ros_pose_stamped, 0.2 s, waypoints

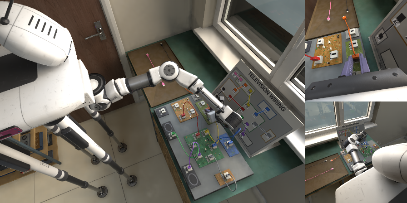R 772 -175 71, 0 72 -70, 100 0 0, 20. Base. Camera 377 -591 1006, 11 54 -83, 93 -36 -11
pose: {position: {x: 0.7725, y: -0.1751, z: 0.0705}, orientation: {x: -0.651, y: -0.652, z: -0.276, w: 0.275}}
gripper: {position: 0.0199}
base: {forward: 0.0000, left: 0.0000, turn_left: 0.000}

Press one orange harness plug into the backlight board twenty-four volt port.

pose: {position: {x: 0.7724, y: -0.1750, z: 0.0598}, orientation: {x: -0.654, y: -0.652, z: -0.272, w: 0.271}}
gripper: {position: 0.0000}
